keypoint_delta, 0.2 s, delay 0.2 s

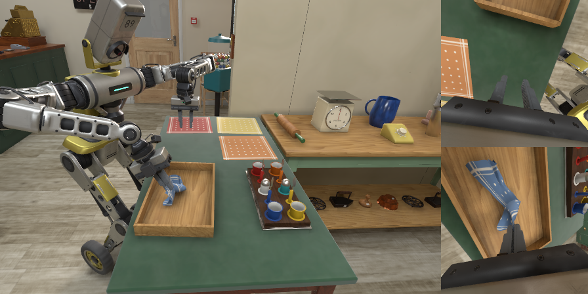R -144 469 614, 49 87 1, 87 -49 0, 2. L -131 400 959, 0 100 0, -100 0 0, 31. Base. Camera 543, 2 46 89, 100 -4 0

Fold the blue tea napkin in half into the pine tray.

R493521474511495501503499501 L500500500 B500500500
